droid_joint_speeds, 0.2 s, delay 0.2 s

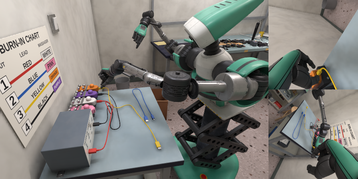R joints 148 104 -81 115 121 -96 -53, 376 -401 242, 40 -14 -90, 34 94 1, 11, tips 15 28 124, 15 66 126, 7 43 74, -10 40 66, -21 39 59. L joints 112 -4 -92 63 72 -39 -28, 652 -232 68, 68 -3 -73, 4 100 -1, 11, tips 15 -28 125, 15 -66 126, 6 -43 72, -10 -40 66, -22 -40 59. Torso joints 120. Base. Camera 637 606 489, -19 -85 -49, -97 24 -4

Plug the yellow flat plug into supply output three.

[0.00, 0.00, 0.00, 0.00, 0.00, 0.00, 0.00, 0.89, 0.000, 0.000, 0.000, 0.000, 0.000, 0.000, 0.000, 0.000, 0.000, 0.000, 0.000, 0.000, 0.000, 0.000, 0.000, 0.01, 0.00, 0.01, 0.01, 0.01, -0.01, 0.00, 0.89, 0.000, 0.000, 0.000, 0.000, 0.000, 0.000, 0.000, 0.000, 0.000, 0.000, 0.000, 0.000, 0.000, 0.000, 0.000, 0.000, 0.000, 0.000, 0.00]
